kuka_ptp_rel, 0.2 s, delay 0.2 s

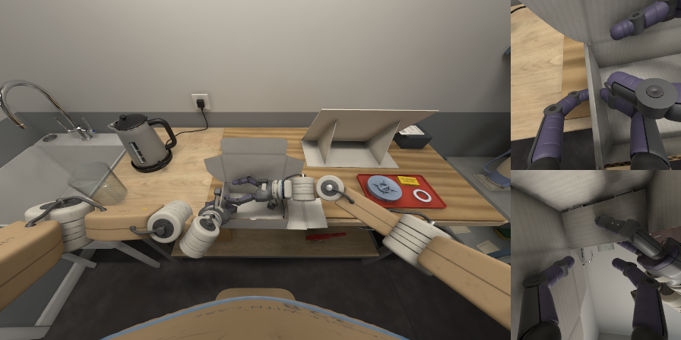R joints 40 16 -56 79 -36 5 -44, 426 80 117, 18 94 -29, -95 25 21, 59, tips 0 -42 146, 0 33 147. L joints 52 26 -92 114 -32 -86 -155, 413 116 56, 75 -3 -66, -12 -99 -9, 8, tips 0 13 142, 0 -12 143. Torso joints 626. Base. Head 0 48. Camera 94 -1 594, 67 0 -75, 0 -100 0

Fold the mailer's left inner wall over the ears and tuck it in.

R: PTP_REL {A1 0.78, A2 -1.96, A3 -1.76, A4 -3.54, A5 1.58, A6 1.67, A7 -4.23}
R: GRIP(43.6)
R: SET_thumb({thumb_x 0.0, thumb_y 3.5, thumb_z 0.0})
R: SET_index({index_x 0.0, index_y -2.8, index_z 0.0})
L: GRIP(0.0)
L: SET_thumb({thumb_x 0.0, thumb_y -4.4, thumb_z -2.0})
L: SET_index({index_x 0.0, index_y 2.6, index_z -1.0})
